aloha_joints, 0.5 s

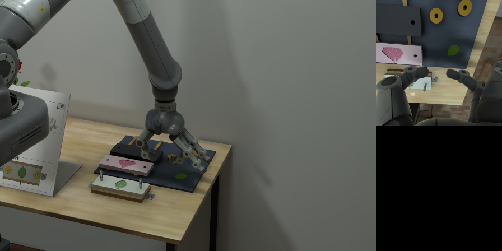R joints 6 58 -15 104 26 27 26, 548 -160 836, -1 0 -100, 21 -98 -1, 39, tips 0 -36 161, 30 125 157, 0 26 160, -30 124 157. Torso joints 900. Camera -827 -979 1801, 78 42 -47, 48 -88 2
[0.105, 1.004, -0.256, 1.808, 0.450, 0.477, 0.462, 0.25, 0.000, -0.036, 0.161, 0.030, 0.125, 0.157, 0.000, 0.026, 0.160, -0.030, 0.124, 0.157, 0.900]

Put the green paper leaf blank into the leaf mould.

[-0.008, 1.096, -0.440, 1.704, 0.674, 0.628, 0.980, 0.22, 0.000, -0.030, 0.158, 0.030, 0.124, 0.157, 0.000, 0.028, 0.160, -0.030, 0.125, 0.157, 0.900]
